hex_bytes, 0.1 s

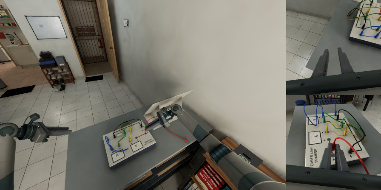R 32 655 475, -81 56 -18, -17 7 98, 11. L -475 561 389, 38 74 55, 83 0 -56, 28. Base. Camera 767, 0 59 81, 100 0 0

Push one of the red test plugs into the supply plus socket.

7F680B803800800800FFF800800800800800800C6C800800800
